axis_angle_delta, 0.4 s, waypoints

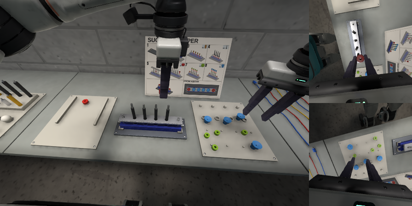R 401 -323 140, 0 0 -100, 38 92 0, 44. L 432 -9 198, 0 1 -100, 100 -1 0, 29. Base. Head 3 47. Camera 149 5 444, 68 4 -74, 6 -100 0

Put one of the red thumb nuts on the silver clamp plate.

right position: 0.0 0.0 0.0; rotation: -0.36 -0.51 -0.78 0.3
left position: -1.7 -6.3 -4.3; rotation: -0.47 -0.04 0.88 0.7; gripper: 0.0
head: 0.2 0.0
